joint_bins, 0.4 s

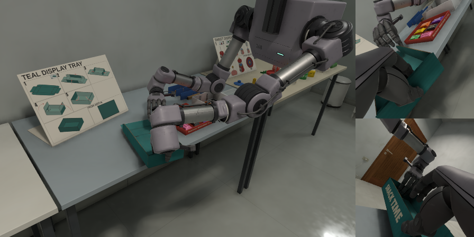R joints 13 6 97 79 -76 -65, 525 -80 851, 22 63 -75, 25 71 66, 47, tips 14 12 125, 23 73 125, 5 74 125, -13 73 122, -34 74 109. L joints 53 -3 40 46 -106 -99, 579 111 816, -9 -19 -98, 33 92 -21, 1, tips 17 -38 124, 21 -57 126, 5 -51 124, -11 -46 120, -29 -50 109. Torso joints 408. Base. Camera 883 762 1378, -40 -77 -49, -90 43 6

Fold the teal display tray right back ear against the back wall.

136 113 119 122 105 121 123 128 134 127 128 128 128 128 128 128 128 128 128 128 128 128 128 128 128 128 128 128 0 128 128 128 128 128 128 128 127 129 128 128 128 128 128 128 128 128 128 128
